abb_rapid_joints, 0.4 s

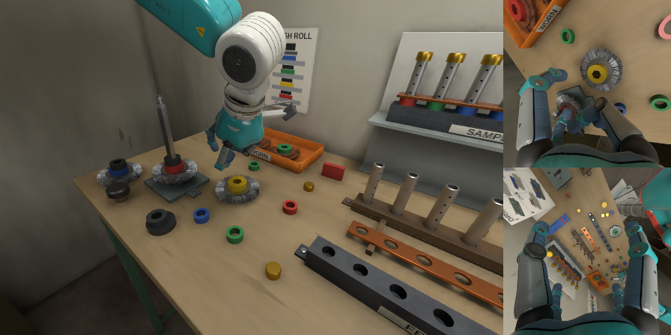R joints 131 73 -83 92 132 -114 -36, 354 -271 558, 0 0 -100, 0 100 0, 126, tips 0 -73 123, 72 0 123, 0 72 123, -72 0 123. L joints 90 46 -108 105 -114 72 -2, 481 252 98, 29 33 -90, 10 -94 -32, 8, tips 0 -23 85, 45 0 123, 0 -44 124, -19 0 91. Torso joints 542. Base. Head 28 31. Camera 156 42 309, 75 40 -52, 47 -88 0
T_ROB_R: MoveAbsJ [130.5,73.1,-83.3,92.2,131.6,-114.0,-35.8], vmax, fine, tool0;
T_ROB_R: g_MoveTo 126.1;
T_ROB_R: Set_thumb [0.0,-72.6,123.2];
T_ROB_R: Set_index [72.4,0.0,123.3];
T_ROB_R: Set_middle [0.0,72.4,123.3];
T_ROB_R: Set_ring [-72.4,0.0,123.3];
T_ROB_L: MoveAbsJ [89.5,46.2,-108.4,104.7,-113.7,72.0,-2.2], vmax, fine, tool0;
T_ROB_L: g_MoveTo 7.8;
T_ROB_L: Set_thumb [0.0,-23.2,85.2];
T_ROB_L: Set_index [45.0,0.0,123.4];
T_ROB_L: Set_middle [0.0,-44.4,123.6];
T_ROB_L: Set_ring [-19.3,0.0,90.7];
Set_torso [542.1];
Set_base [0.0,0.0,0.0];
Set_head [27.8,31.5];

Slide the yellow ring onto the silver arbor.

T_ROB_R: Set_ring [-72.3,0.0,123.3];
T_ROB_L: MoveAbsJ [84.2,40.6,-109.4,99.8,-118.1,70.2,0.9], vmax, fine, tool0;
T_ROB_L: g_MoveTo 8.3;
T_ROB_L: Set_thumb [0.0,-23.7,85.6];
T_ROB_L: Set_index [45.3,0.0,123.6];
T_ROB_L: Set_middle [0.0,-45.1,124.1];
T_ROB_L: Set_ring [-19.7,0.0,90.5];
Set_head [27.7,31.5];
